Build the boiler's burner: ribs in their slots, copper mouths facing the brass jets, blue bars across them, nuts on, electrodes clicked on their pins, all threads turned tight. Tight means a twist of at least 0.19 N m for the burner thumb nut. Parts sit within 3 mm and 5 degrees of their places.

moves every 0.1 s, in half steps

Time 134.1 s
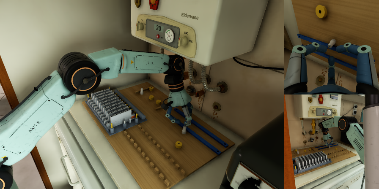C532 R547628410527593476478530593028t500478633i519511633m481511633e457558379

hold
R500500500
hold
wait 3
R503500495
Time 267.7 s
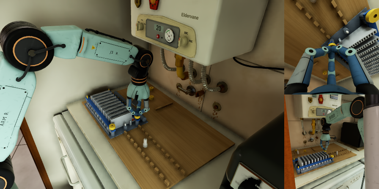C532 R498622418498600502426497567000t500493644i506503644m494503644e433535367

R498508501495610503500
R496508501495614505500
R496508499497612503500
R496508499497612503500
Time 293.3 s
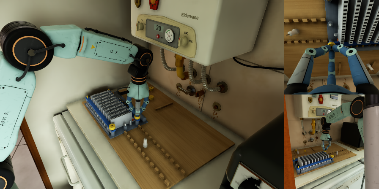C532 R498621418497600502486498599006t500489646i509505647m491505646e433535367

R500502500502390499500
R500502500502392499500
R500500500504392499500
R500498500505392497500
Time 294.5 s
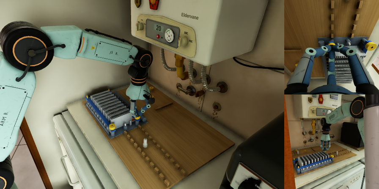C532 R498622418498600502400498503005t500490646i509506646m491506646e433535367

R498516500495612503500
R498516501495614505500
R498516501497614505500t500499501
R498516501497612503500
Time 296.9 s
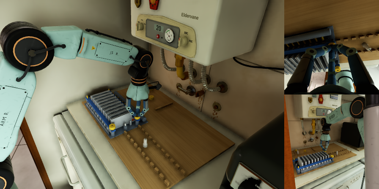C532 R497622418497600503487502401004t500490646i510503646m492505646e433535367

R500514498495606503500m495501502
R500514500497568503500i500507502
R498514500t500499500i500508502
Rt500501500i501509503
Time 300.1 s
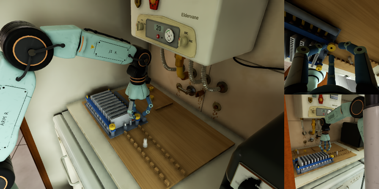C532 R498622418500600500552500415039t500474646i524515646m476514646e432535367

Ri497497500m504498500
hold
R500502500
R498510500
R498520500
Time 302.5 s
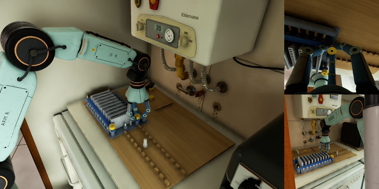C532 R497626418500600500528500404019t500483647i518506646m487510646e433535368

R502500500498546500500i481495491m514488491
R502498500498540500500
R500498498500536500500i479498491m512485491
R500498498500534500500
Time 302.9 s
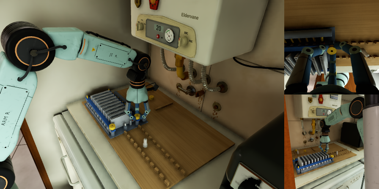C532 R497626418500600500503500400019t500483647i518505646m488512646e433535368

R500498498500530500500i478500491m511483491
R500498498500526500500
R500498498500524500500
R500498498498522500500i478501490m511481490
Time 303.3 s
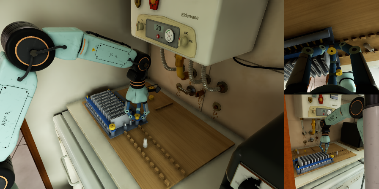C532 R497626418500600500481500402019t500483647i518505646m487512646e433535368

R500498498498518500500i477502490
R500500500500516500500
R499498498500516500500t501514493i477503490m510480490
R499498498500514500500
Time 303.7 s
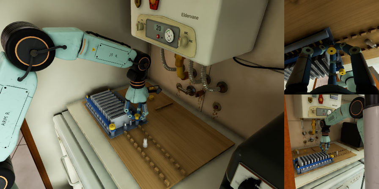C532 R497626418500600500471500404019t500482647i514510645m488511646e433535368

Rt500508497i490498496m507492496
R500500500500504500500t500501500i502497501m500501501
Rt500499500i504498501m498502501
R502500500t500497499i506499500m495502500
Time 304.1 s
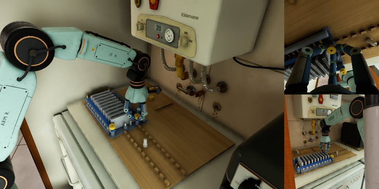C532 R497626418500600500468500405023t500480648i516511646m487513647e433535367

Rt500494499i508500500m492502500
Rt500494499i507501500m493501500
Rt500497500i503502500m495499500
hold
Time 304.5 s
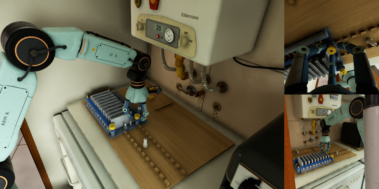C532 R497626418500600500468500405034t500474646i523511646m480514646e433535368

Ri499501500
hold
hold
R500500500500468500500
R500500500500436500500
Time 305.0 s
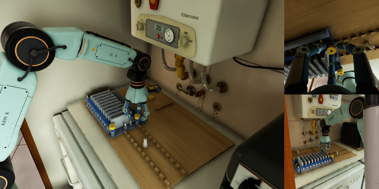C532 R497626418500600500477500403034t500475647i522512646m479513646e433535368

R500500500500424500500
R500500500500422500500
R500500500502424500500
R500500500502428500500
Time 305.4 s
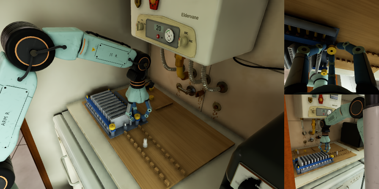C532 R497626418500600500540500408034t500475647i522512646m479513646e433535368

R500500500500454500500
hold
R500498502
hold
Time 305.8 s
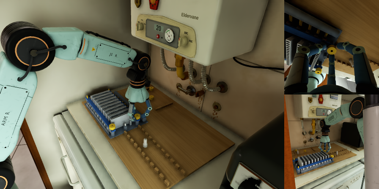C532 R497626418500600500552500415034t500475647i522512646m479513646e433535368

R500500500t500505500i496498500m504497500
hold
Rt500505500
Rt500505500i496498500m504498500
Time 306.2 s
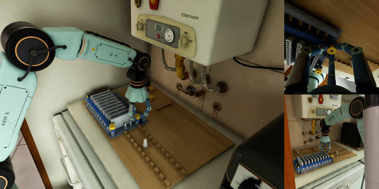C532 R497626418500600500552500414026t500480647i519510646m482510646e433535368

Rt500505500i496498500m504498500
Rt500503500m499500500
Rt500504498i496498498m504497498
Rt500509495i490494494m512493493
Rt500510495i488493493m514492493
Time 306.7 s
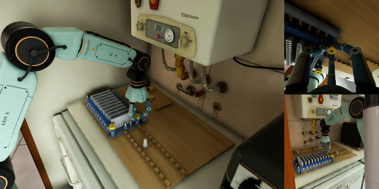C532 R497626418500600500552500414020t500483646i516509646m484509646e433535368

hold
R500498500500512500500m512493494
R500498500500534500500
R500498500500548500500
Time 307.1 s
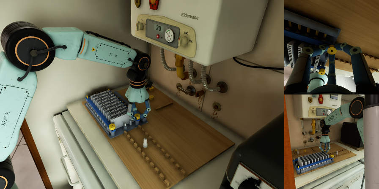C532 R497626418500600500537500407020t500483646i517508646m485510646e433535368

R500498500500550500500
R502500500500546500500t500511495i485495493m511490493
R502500499500542500500t500512494i481496492m511489493
R502498499500536500500t500514493i479496490m512487492
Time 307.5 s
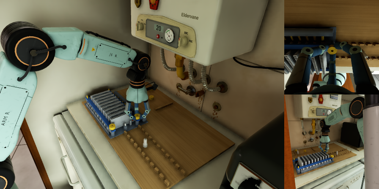C532 R497626418500600500505500400019t500483646i518505646m487511645e433535368

R502498499498532500500i479498491m511486492
R500500498498528500500
R499500498500526500500i481501491m512484491
R499498498500524500500
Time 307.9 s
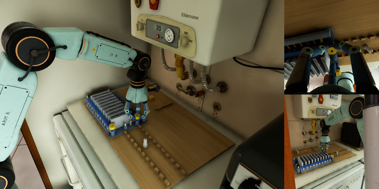C532 R497626418500600500485500401019t500484646i517503645m488512646e433535368

R499498498500522500500i479503492m510482491
R499498498500518500500
R499498498500516500500i479506492m509480491
R498498500500514500500i478507492m508479491
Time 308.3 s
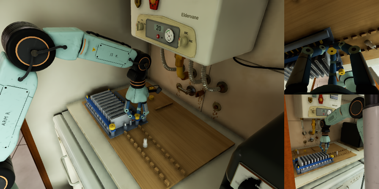C532 R497626418500600500474500403018t500484646i517502645m488513646e433535368

R498498500500514500500
Rt500507497i489502496m506490496
Rt500499500i500499500m501500500
R499500498498502500500t500498500i502501500m498501500
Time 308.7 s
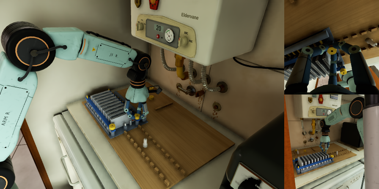C532 R497626418500600500469500405021t500482646i519501645m488514646e433535368

R499500498t500496500i503503500m496501500
R500500500500502500500t500494500i504506500m493501500
Rt500494500i504507501m493500501
R500500500t500496500i501508501m495499501
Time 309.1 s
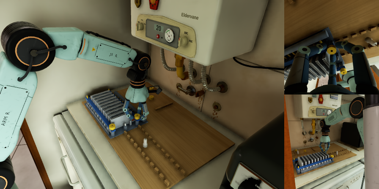C532 R497626418500600500468500405032t500475646i523508646m481514646e433535368

Rt500499500m497498500
hold
Rm499499500
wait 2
R500500500500468500500
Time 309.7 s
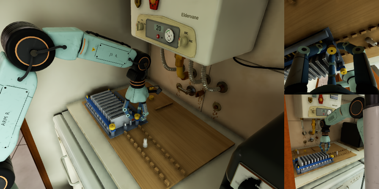C532 R497626418500600500468500405034t500475646i522512646m479513646e433535368

R500500500500434500500
R500500500500422500500
R500500500502422500500
R500500500502424500500
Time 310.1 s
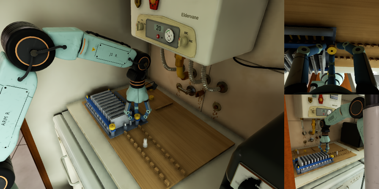C532 R497626418500600500520500402034t500475646i522512646m479513646e433535368

R500500500500428500500
R500500500500456500500
hold
R500500498500498500500
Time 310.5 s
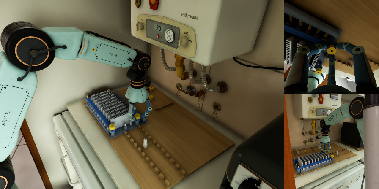C532 R497626418500600500552500414034t500475646i522512646m479513646e433535368

hold
R500500500t500504500i496499500m504497500
hold
Rt500505500i496498500m504497500
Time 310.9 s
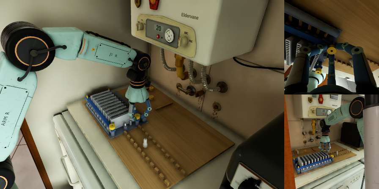C532 R497626418500600500552500414028t500478646i519511646m481511647e433535368

Rt500504500i497498500m504498500
Rt500504500i497498500m504498500
Rt500505500i496498500m501500500
Rt500503499i497498499m504497498
Rt500508496i490494495m511493494
Rt500509495i488493493m514492493
Rm513493493
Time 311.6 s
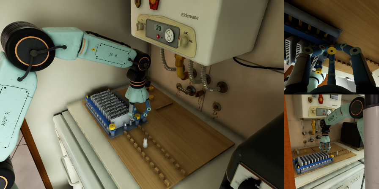C532 R497626418500600500552500414020t500482646i516510646m485509646e433535368

R500500500500512500500
R500498500500534500500m511493494
R500498500500548500500m511492494
R502500500500550500500
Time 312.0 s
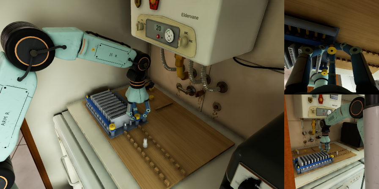C532 R497626418500600500528500404020t500482646i518507646m486511646e433535368

R502500500500546500500t500510495i485495493m511489493
R502498500500540500500t500512494i483496492m512487492
R502498500500536500500t500513493i480496490m512487491
R502498499500534500500t500513494i479498491
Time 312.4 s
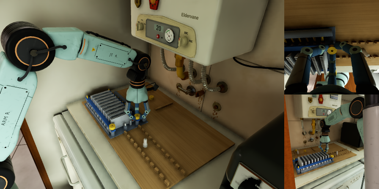C532 R497626418499600500500500400019t500483646i518505645m487511646e433535368

R502498499498530500500m511486491
R500498498498526500500i480500492m512484491
R500498500500524498500
R499498498500520498500i480503492m512482490
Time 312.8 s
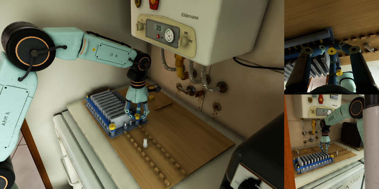C532 R498626418500600500481500402019t500483646i517503645m487512646e433535368

R499498498500518500500i480504492m511481490
R498498500500516500500
R498498500500514500500i479506492m510479490
R498498500500512500500
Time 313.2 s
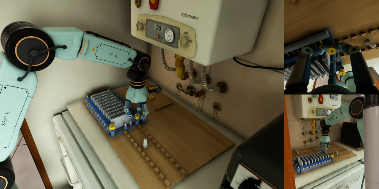C532 R498626418500600500471500404019t500483646i517503645m487513646e433535368

R498498500500510500500t500506497i489502496m507490495
Rt500499500i500499500m501500500
Rt500498500i502501500m498501500
Rt500496500i503503500m495501500
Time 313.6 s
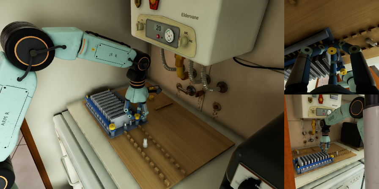C532 R497626418500600500468500405022t500481646i519502646m488515646e433535368

Rt500495500i503506500m493501500
Rt500495500i504507500m493500500
Ri502507501m495499501
Ri500505501m497498501
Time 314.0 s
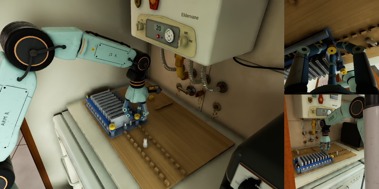C532 R497626418500600500468500405033t500476646i523509646m480514646e433535367

hold
Rt500499501
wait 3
R500496500
R500490500
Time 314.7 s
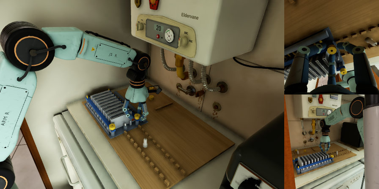C532 R497625418500600500468500405035t500475647i522512646m479513647e433535367

R500486500
R500484500
R500484500
R502488500t500502499i499500500m501499499
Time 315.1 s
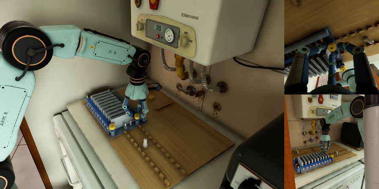C532 R497622418500600500468500405035t500475647i522512646m479513647e432534367

R503492503500490500500t500501500m501499500
R506494508500478498500t500501500
R512492519503458495500
R515492530504440491500
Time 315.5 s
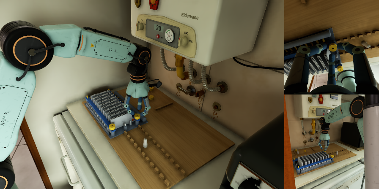C532 R499620420502600501485502401032t500476647i521512646m479512647e432535367

R515496542503426488500
R510502552502414484500
R506512561500410482500
R500520568498408481500
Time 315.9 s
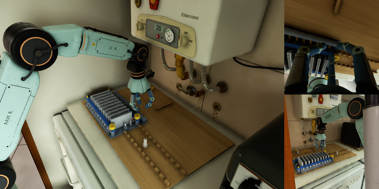C532 R501621431511599506544500410032t500476647i521512646m480512647e433536371

R501524572495408478500
R503524573491408477500
R506524571487410478500
R512524573480412481500
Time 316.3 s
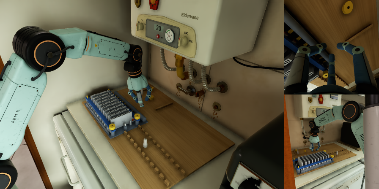C532 R502626447521597509590484459032t500476647i521512646m480512647e435541378

R515524575476412482500
R519524574471412483500
R523522569468412486500
R524520563469414491500
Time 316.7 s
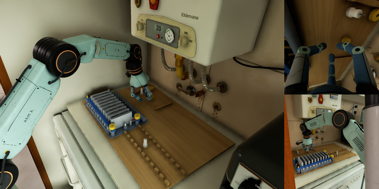C532 R507631463528596504592472527032t500476647i521512646m480512647e439552391

R527512552473416500500
R529504536478420507500
R529496517485430513500
R527492506489440514500
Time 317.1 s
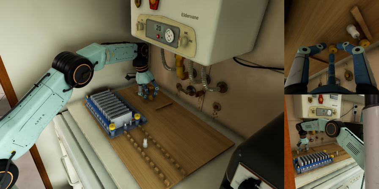C532 R512632471522597503562484577032t500476647i521512646m480512647e446567400

R520494503493458511500
R512496501496474507500
R504498501499488504500
hold
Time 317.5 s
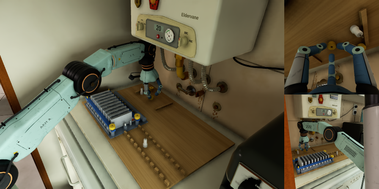C532 R515631471516599503544490589032t500476647i521512646m480512647e450574402

hold
hold
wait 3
R500504500
R502508500
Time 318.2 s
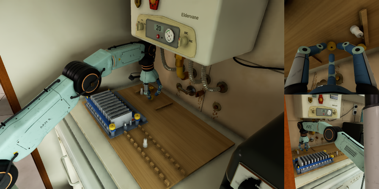C532 R515631471515599503544490589032t500476647i521512646m480512647e450574402

R502512500
R500516500
R498514500
R500510500
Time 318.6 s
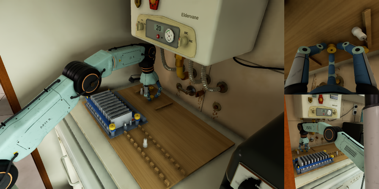C532 R515634471516599503544490589032t500476647i521512646m480512647e450574402

hold
hold
Rt500505500i496498500m505497500
hold
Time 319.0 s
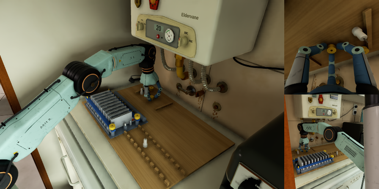C532 R515635471516599503544490589028t500479647i520511646m482511647e450574402

Rt500505500i496498500m505497500
Rt500505500i496498500m505497500
Rt500501500i499500500m501499500
Rt500506497i493496497m508495496
Rt500511494i487492492m514491491
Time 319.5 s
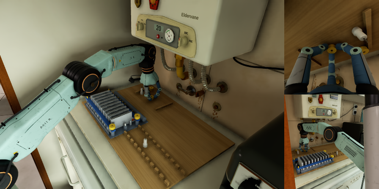C532 R515634471516599503544490589022t500481647i517511647m485509647e450574402

Rt500514492i482489489m519489488
Rt500514493i483490490m517490489
Ri484491491m517490490
Rt500513494
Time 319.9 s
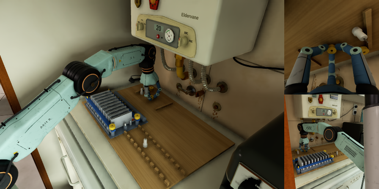C532 R515635471515599503544490589020t500482646i517509646m486509646e450574402

hold
hold
R494496499500494500500
R486494499499488498500
R467490498497470493500
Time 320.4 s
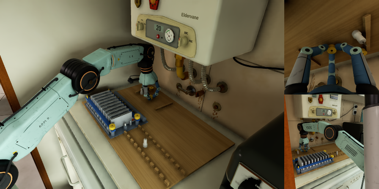C532 R513634471517599504537490592020t500482646i517509646m486509646e449572401

R449488498494452490500
R426484499492430492500
R413484504488416497500
R410480508489410504500
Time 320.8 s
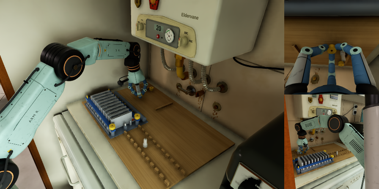C532 R499631471519598506492495600020t500482646i517509646m486509646e440557396

R411474512489408510500
R415470513491410512500
R415468511495410513500
R411466510499404512500i483491491m515489491
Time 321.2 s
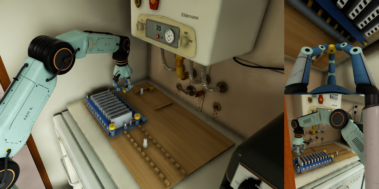C532 R477624474504599509425497566020t500482646i517509646m486509646e434550394

R414464506504404511500
R421470504506416510500
R432476500506428508500
R455484500505452505500
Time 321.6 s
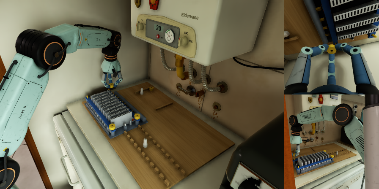C532 R461618475493599512401491513020t500482646i516509646m486508646e429545390

R475492500503472503500
R488496499501486502500
hold
R500500500
hold
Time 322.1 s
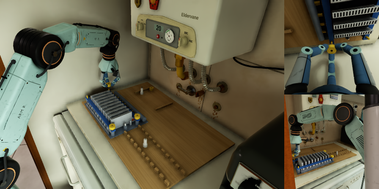C532 R459618475490599512401490503020t500482646i516509646m486508646e428544389

hold
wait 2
R498508501497500495500
R497514503494500490500
R497516503494500492500
